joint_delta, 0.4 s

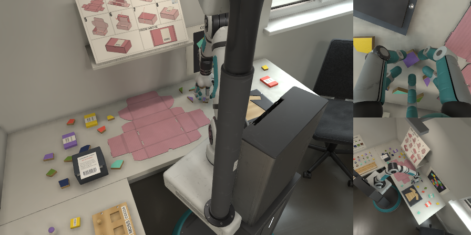R joints 40 31 107 1 41 -77, 454 -331 837, 1 0 -100, 80 59 1, 45, tips 0 -31 147, 29 -9 146, 18 24 146, -18 24 146, -29 -9 146. Torso joints 619. Base. Camera -251 485 1688, 56 -47 -68, -69 -72 -6

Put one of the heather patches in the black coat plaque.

R498524500493477507501t500501499i500500500m500501500r500501500l500500500
